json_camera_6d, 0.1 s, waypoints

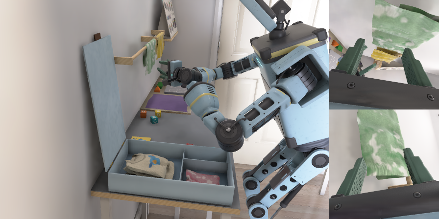R -3 -238 1571, -57 -30 -77, 75 -57 -33, 60. L -10 -189 1366, -59 -27 76, -4 -93 -36, 60. Base. Camera 648, 4 -92 -38
{"right": {"position": [-0.003, -0.238, 1.571], "rotation": [0.331, 0.767, -0.550, 0.755, -0.565, -0.333], "gripper": 0.060}, "left": {"position": [-0.010, -0.189, 1.366], "rotation": [-0.807, 0.245, -0.537, -0.041, -0.931, -0.363], "gripper": 0.060}, "base": [0.000, 0.000, 0.000]}

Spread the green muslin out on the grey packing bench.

{"right": {"position": [-0.003, -0.238, 1.570], "rotation": [0.337, 0.761, -0.554, 0.748, -0.574, -0.333], "gripper": 0.060}, "left": {"position": [-0.012, -0.188, 1.367], "rotation": [-0.817, 0.218, -0.533, -0.013, -0.932, -0.362], "gripper": 0.060}, "base": [0.000, 0.000, 0.001]}
